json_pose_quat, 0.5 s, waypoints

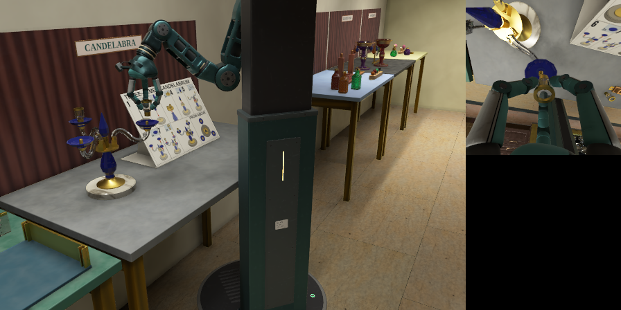R 78 386 282, 0 1 -100, 38 -93 -1, 24, tips 0 -18 151, 18 10 152, -20 11 152. Base. Camera -1264 519 587, 89 -29 -35, -31 -95 -2
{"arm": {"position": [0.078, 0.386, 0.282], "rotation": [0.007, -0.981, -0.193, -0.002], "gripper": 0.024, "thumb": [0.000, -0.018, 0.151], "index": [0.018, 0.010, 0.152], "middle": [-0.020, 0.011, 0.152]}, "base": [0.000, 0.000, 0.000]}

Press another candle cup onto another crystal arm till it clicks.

{"arm": {"position": [0.072, 0.390, 0.279], "rotation": [0.009, -0.981, -0.193, -0.001], "gripper": 0.009, "thumb": [0.000, 0.008, 0.135], "index": [-0.016, -0.009, 0.126], "middle": [0.015, -0.008, 0.125]}}
